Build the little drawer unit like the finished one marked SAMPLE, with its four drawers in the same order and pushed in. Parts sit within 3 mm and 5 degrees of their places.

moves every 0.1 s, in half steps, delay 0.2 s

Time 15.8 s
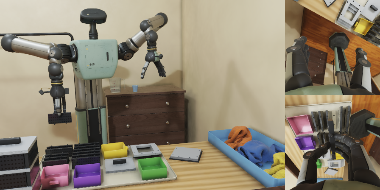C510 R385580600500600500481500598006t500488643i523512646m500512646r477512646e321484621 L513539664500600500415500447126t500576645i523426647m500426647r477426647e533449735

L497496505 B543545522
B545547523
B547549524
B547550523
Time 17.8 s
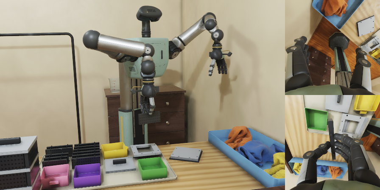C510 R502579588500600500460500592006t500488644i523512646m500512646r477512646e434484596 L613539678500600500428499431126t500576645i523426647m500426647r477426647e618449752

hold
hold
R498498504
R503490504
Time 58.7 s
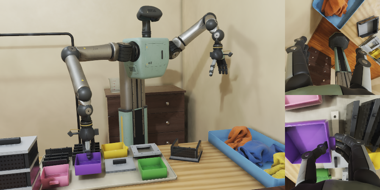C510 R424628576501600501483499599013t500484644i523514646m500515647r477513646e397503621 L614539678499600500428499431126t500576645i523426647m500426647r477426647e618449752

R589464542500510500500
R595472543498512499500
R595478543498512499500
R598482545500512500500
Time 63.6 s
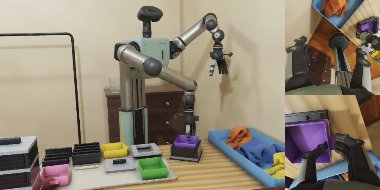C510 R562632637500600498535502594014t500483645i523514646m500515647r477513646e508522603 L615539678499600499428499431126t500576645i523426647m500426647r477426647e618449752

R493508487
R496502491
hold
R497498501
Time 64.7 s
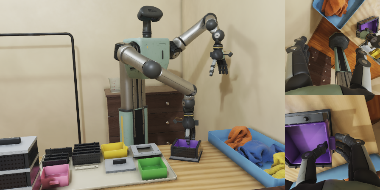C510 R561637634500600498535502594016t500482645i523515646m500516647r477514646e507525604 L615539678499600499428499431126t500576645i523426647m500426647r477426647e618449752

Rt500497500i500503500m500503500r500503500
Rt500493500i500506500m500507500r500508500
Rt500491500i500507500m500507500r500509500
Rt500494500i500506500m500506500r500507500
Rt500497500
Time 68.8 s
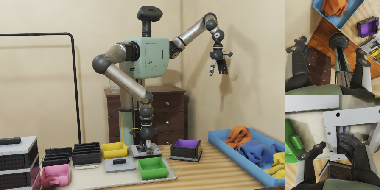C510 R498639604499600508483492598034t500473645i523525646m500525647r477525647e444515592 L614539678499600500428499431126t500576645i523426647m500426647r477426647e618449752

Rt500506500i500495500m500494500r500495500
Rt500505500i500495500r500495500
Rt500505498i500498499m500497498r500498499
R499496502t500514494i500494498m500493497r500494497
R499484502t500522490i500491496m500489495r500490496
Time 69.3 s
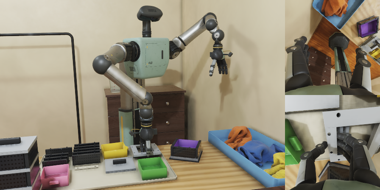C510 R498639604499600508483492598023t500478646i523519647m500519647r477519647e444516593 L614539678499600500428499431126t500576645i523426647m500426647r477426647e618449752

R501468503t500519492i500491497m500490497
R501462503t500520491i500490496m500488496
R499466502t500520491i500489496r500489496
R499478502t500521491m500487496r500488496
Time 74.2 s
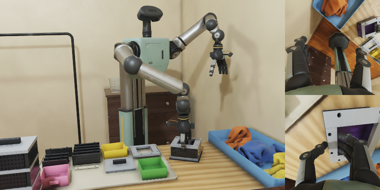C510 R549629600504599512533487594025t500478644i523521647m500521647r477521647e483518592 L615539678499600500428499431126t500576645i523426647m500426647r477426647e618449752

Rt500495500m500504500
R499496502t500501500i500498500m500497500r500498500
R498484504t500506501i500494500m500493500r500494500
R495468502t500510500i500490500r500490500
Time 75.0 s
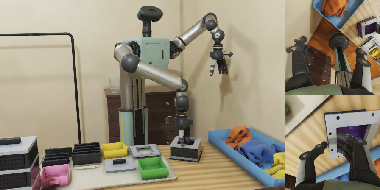C510 R547624600504599512533487594026t500477645i523520647m500521647r477520647e480515591 L615539678499600499428499431126t500576645i523426647m500426647r477426647e618449752

R397478496497490501500t500502500i500498500m500498500r500498500e413476495
R392486497497490501500t500503499i500499500m500498500r500499500e408478501
R392492497497490501500t500508497i500496499m500495499r500496499
R394496498499490502500t500498501i500501500m500501500r500501500
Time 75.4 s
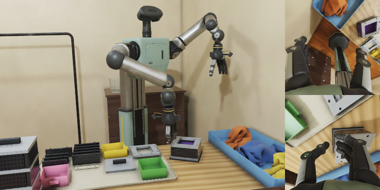C510 R526618599504599510527489596017t500482644i523517646m500517646r477517646e462510589 L614539678499600500428499431126t500576645i523426647m500426647r477426647e618449752

R393496496499490502500t500503500i500498500m500498500r500498500
R394496496497490501500t500496502i500502501m500502501r500502501
R392496497497490501500i500501501r500501501
R392496497497490501500
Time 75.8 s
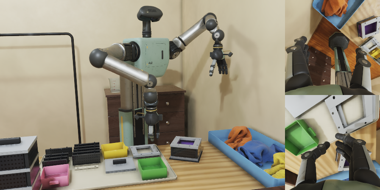C510 R503617598503600509520490597014t500484644i523516646m500515646r477516646e440508592 L614539678499600500428499431126t500576645i523426647m500426647r477426647e618449752

R392496497497492501500t500498501m500501500
R394496498499492502500
R394494498499490502500
R394494498497490501500
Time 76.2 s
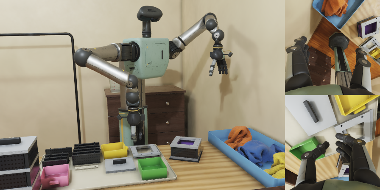C510 R480616597502600508514492599017t500482645i523517647m500516646r477517647e419506602 L614539678499600500428499431126t500576645i523426647m500426647r477426647e618449752

R394496498497490501500
R394496498497490501500
R394494498497490501500e440500575
R394494498497490501500
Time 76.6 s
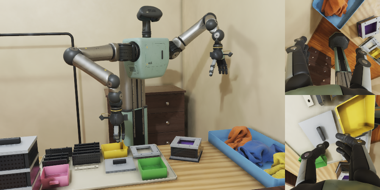C510 R457615596501600506506493600018t500481645i523517647m500517646r477517647e401505616 L614539678499600500428499431126t500576645i523426647m500426647r477426647e618449752

R394496496497490501500
R394496498497490501500
R396496497497490501500
R394500498497490501500e473492554
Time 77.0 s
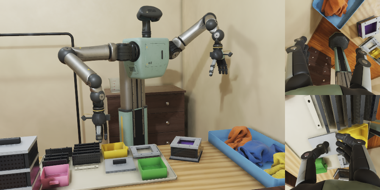C510 R434615594501600505499495600018t500481645i523517647m500517646r477517647e389504632 L614539678499600500428499431126t500576645i523426647m500426647r477426647e618449752

R394504498496490500500e477494551
R396506497496492500500e484494541
R394510496497492501500e492494525
R395514499497490501500
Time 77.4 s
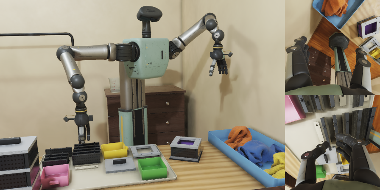C510 R411615593501600503491497600018t500481645i523517647m500517646r477517647e383502645 L614539678499600500428499431126t500576645i523426647m500426647r477426647e618449751

R396514497497490501500
R400516499497490501500
R416516498
R436518499e502510492
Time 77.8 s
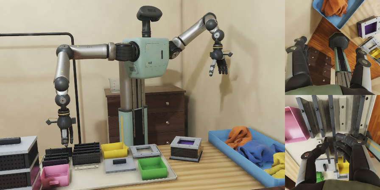C510 R388618592501600501485499599018t500481645i523517647m500517646r477517647e381500649 L614539678499600500428499431126t500576645i523426647m500426647r477426647e618449751

R464522500e503516490
R486526502e504518488
R497516501
R499504502498498499500
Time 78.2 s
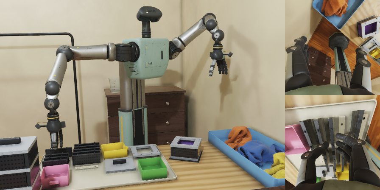C510 R376623592501600501483499599018t500481645i523517647m500517646r477517647e382501648 L614539678499600500428499431126t500576645i523426647m500426647r477426647e618449752

hold
hold
R504514502499502502500
R504528502501502503500
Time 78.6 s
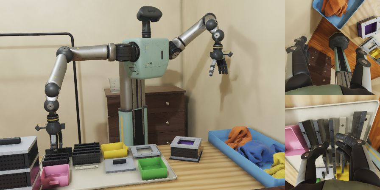C510 R376625592501600500482500598018t500481645i523517647m500517646r477517647e382503647 L614539678499600500428499431126t500576645i523426647m500426647r477426647e618449752

R502534501
R499530502t500502500i500498500m500499500r500498500
R501518503t500505500i500495500m500495500r500495500
R501506503
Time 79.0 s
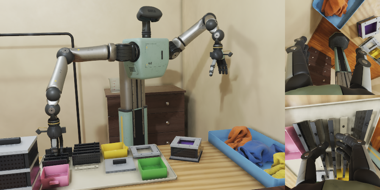C510 R376631592500600501483499598018t500481645i523517647m500517646r477517647e383505644 L614539678499600500428499431126t500576645i523426647m500426647r477426647e618449751

R500500504t500505500i500495500r500495500
Rt500501500i500499500m500499500r500499500
Rt500509496i500496498m500496498r500496498
Rt500518491i500492496m500492496r500492496
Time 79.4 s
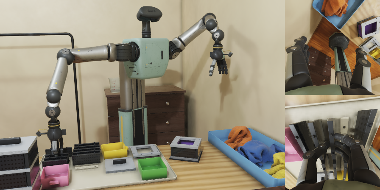C510 R377633592500600501483499599010t500485645i523513647m500513647r477513647e384506643 L614539678499600500428499431126t500576645i523426647m500426647r477426647e618449752

R501496503t500520490i500490496m500490496r500490496
R501482503
R499468502t500520490i500489496m500489496r500489496
R498462504
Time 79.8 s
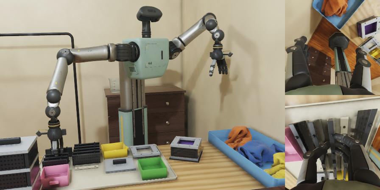C510 R377633592500600501483499598007t500487644i523512646m500512646r477512646e384506643 L614539678499600500428499431126t500576645i523426647m500426647r477426647e618449751

R500466504
R501478503e496500513
Re497506505
hold
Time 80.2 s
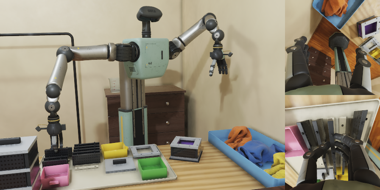C510 R377626592500600501483499598007t500488644i523512646m500512646r477512646e383502646 L614539678499600500428499431126t500576645i523426647m500426647r477426647e618449752

hold
hold
Rt500518491m500490496
R500488504
R500472504
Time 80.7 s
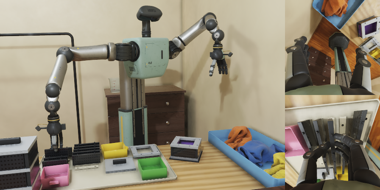C510 R377626592500600501483499598007t500488644i523512646m500512646r477512646e382503647 L614539678499600500428499431126t500576645i523426647m500426647r477426647e618449751

R507450504
R519426503
R540418504500504500500
R566430506500508500500e495480524
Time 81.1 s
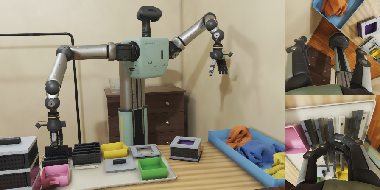C510 R377622592500600501483499598007t500488644i523512646m500512646r477512646e381500649 L614539678499600500428499431126t500576645i523426647m500426647r477426647e618449751

R589452506500510500500e496496512
R600472505502510501500e502506492
R606486504503510499500e504508478
R609494505503510499500e510516467
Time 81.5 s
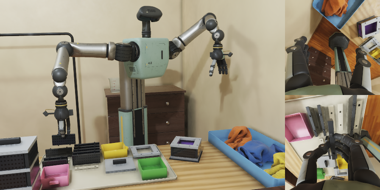C510 R388607592500600500486499599007t500488644i523512646m500512646r477512646e380495654 L614539678499600500428499431126t500576645i523426647m500426647r477426647e618449751

R609494505501510498500
R608494507500508500500
R608490507500510500500
R608492507503510499500
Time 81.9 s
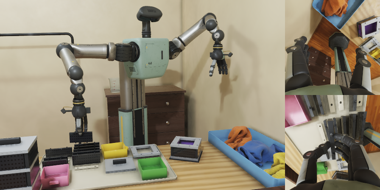C510 R411604593499600502494498600007t500488644i523512646m500512646r477512646e382498648 L614539678499600500428499431126t500576645i523426647m500426647r477426647e618449751

R608494507503510499500
R609494505501510498500
R606492506500508500500
R610492508500508500500
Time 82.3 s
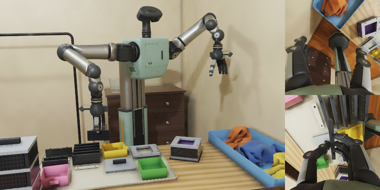C510 R437603594499600503502497600007t500488644i523512646m500512646r477512646e387500635 L614539678499600500428499431126t500576645i523426647m500426647r477426647e618449751

R610492508503510499500
R606492506503510499500
R606492506501510498500
R610492508500510500500e584510426
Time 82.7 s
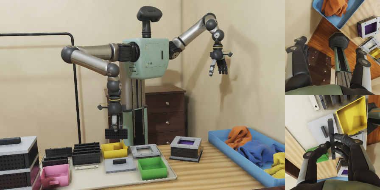C510 R461602595500600504509496600007t500488644i523512646m500512646r477512646e399503619 L614539678499600500428499431126t500576645i523426647m500426647r477426647e618449752

R610492508500510500500e597504428
R608494507500510500500e598504437
R606494506501508498500e601502445
R607496509501508498500
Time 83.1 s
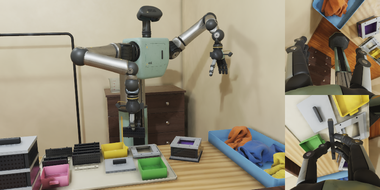C510 R481601596500600504515496599007t500488644i523512646m500512646r477512646e417505603 L614539678499600500428499431126t500576645i523426647m500426647r477426647e618449751

R608498507501510498500e610496459
R607504509503510499500e614492465
R608506507501510498500e614498474
R606510506500510500500e616500482
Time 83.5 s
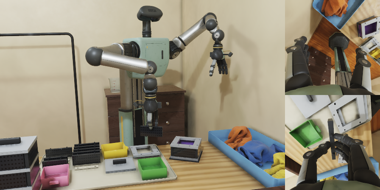C510 R507601597500600505523495597007t500488644i523512646m500512646r477512646e439505593 L614539678499600500428499431126t500576645i523426647m500426647r477426647e618449752

R606512506500508500500e619496490
R606516506501508498500e613504498
R592516508501508498500e598510504
R571518506
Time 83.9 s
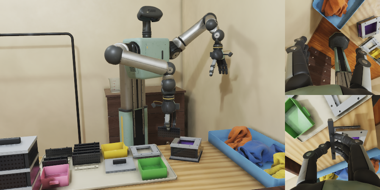C510 R531603598500600506530494595007t500488644i523512646m500512646r477512646e463504589 L614539678499600500428499431126t500576645i523426647m500426647r477426647e618449752

R547518504
R521526502
R506522501
R497510501
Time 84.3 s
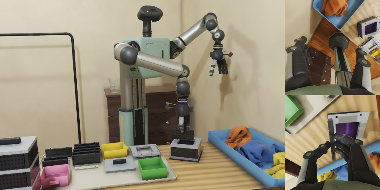C510 R547608599500600507533493594007t500488644i523512646m500512646r477512646e480506590 L615539678499600499428499431126t500576645i523426647m500426647r477426647e618449752

hold
hold
R499498502
R499504502
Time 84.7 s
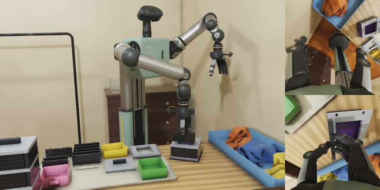C510 R548611599501600507533493594007t500488644i523512646m500512646r477512646e481508591 L614539678499600499428499431126t500576645i523426647m500426647r477426647e618449752

R499512502498502499500
R499516502
R499514502
R499512502
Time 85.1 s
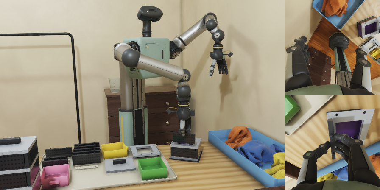C510 R548613599501600506534494594007t500488644i523512646m500512646r477512646e481509591 L615539678499600499428499431126t500576645i523426647m500426647r477426647e618449752

R497512501
R497508501
hold
hold
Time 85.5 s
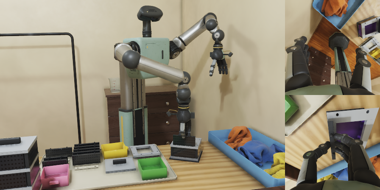C510 R548616599501600506534494594007t500488644i523512646m500512646r477512646e481510591 L615539678499600499428499431126t500576645i523426647m500426647r477426647e618449752

Rt500509496i500495498m500495498r500494498
R499498502t500499500i500499500m500499500r500499500
Ri500501500m500501500r500501500
hold
Rt500500499i500501500m500501500r500501500
Rt500499500i500501500m500501500r500501500
Rt500495500i500506500m500505500r500506500
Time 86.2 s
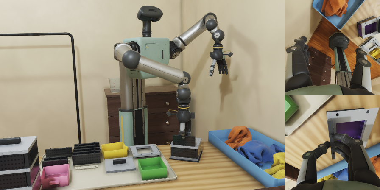C510 R548616599501600506534494594010t500485644i523513646m500513646r477513646e481511591 L615539678499600499428499431126t500576645i523426647m500426647r477426647e618449752

Rt500493500i500506500m500506500r500507500
hold
Rt500499500i500500501m500501500r500500501
R496488503i500498500m500499500r500498500
R496472503t500502501i500498500
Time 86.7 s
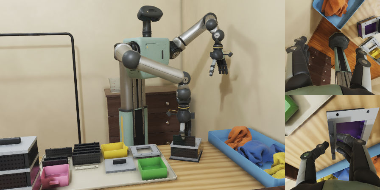C510 R548616599501600506534494594020t500480644i523518646m500518646r477519646e481511591 L615539678499600500428499431126t500576645i523426647m500426647r477426647e618449752

R482462504
R459466511
R432470515500496500500
R409472521500492500500
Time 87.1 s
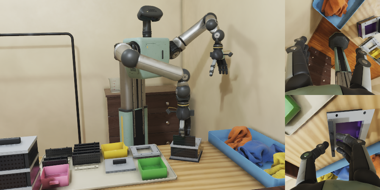C510 R547611599501600506534494594019t500481645i523517647m500517646r477517647e479508590 L615539678499600500428499431126t500576645i523426647m500426647r477426647e618449752

R394474523498490499500e408480496
R390476523498488499500
R390482523499488502500
R390490523499488502500
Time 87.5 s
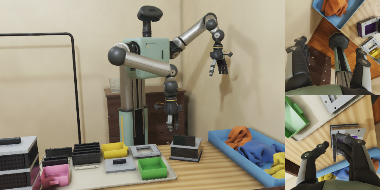C510 R529605603502600505529495596018t500481645i523517647m500517646r477517647e461505589 L614539678499600499428499431126t500576645i523426647m500426647r477426647e618449752

R392498524499486502500
R390504523499486502500
R390512523499488502500
R390518523500488500500
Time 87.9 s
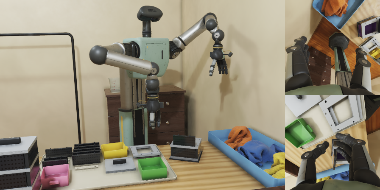C510 R505603608501600504520496598018t500481645i523517647m500517646r477517647e438504593 L614539678499600500428499431126t500576645i523426647m500426647r477426647e618449752

R391520522500488500500
R393520522497488501500
R392520524497488501500
R394520525497488501500e405496591
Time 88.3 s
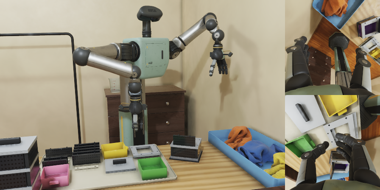C510 R485606612501600504512496599018t500481645i523517647m500517646r477517647e414505605 L614539678499600500428499431126t500576645i523426647m500426647r477426647e618449752

R393518527499488502500e412496599
R394518530500488500500
R393520531498486499500
R394520530497486501500
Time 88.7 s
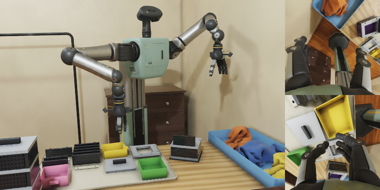C510 R461610616500600502503498600018t500481645i523517647m500517646r477517647e394504625 L614539678499600500428499431126t500576645i523426647m500426647r477426647e618449752

R392518529497488501500e456478610
R393518527498488499500e465482610
R393518527498486499500e477480600
R394518525497486501500e488476579
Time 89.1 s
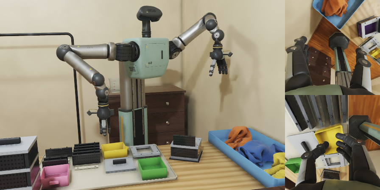C510 R435615623500600501492499600018t500481645i523517647m500517646r477517647e381500650 L614539678499600500428499431126t500576645i523426647m500426647r477426647e618449751

R403518523499490502500e494480557
R423518520500494500500e499476529
R452522512e502482501
R477528506e502498483
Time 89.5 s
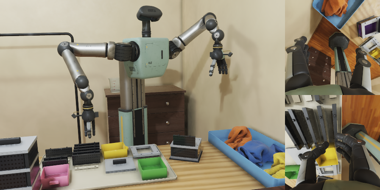C510 R413619628500600501484499599018t500481645i523517647m500517646r477517647e378495668 L614539678499600500428499431126t500576645i523426647m500426647r477426647e618449751

R495522502
hold
R500500504
hold
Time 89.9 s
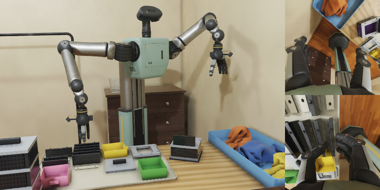C510 R406625629501600501482500598018t500481645i523517647m500517646r477517647e378493666 L614539678499600500428499431126t500576645i523426647m500426647r477426647e618449751

hold
R501508503
R502524501
R503532499
